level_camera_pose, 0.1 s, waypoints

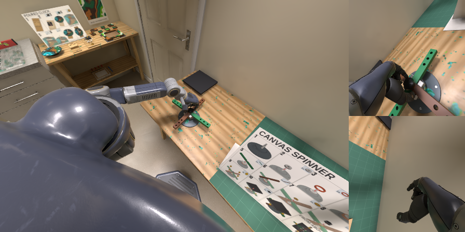R 754 344 84, 40 92 5, -13 0 99, 47, tips 15 5 124, 14 89 125, 6 44 74, -10 40 66, -21 39 59. L 98 586 419, 0 100 -1, -94 0 -35, 28, tips 15 -17 124, 15 -76 125, 6 -43 74, -10 -40 66, -21 -40 59. Base. Head 34 57. Camera 676, 0 84 54, 100 0 0
R689586271540592505487500599047t500500500i500500500m500500500r500500500l500500500 L525646355500600499406500465028t500500500i500500500m500500500r500500500l500500500 B500500500 E500500

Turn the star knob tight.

R689586271540591505487500599048i500499500l500500499 L525646355500600499439500421028i500499500r500501500l500501501 E499499
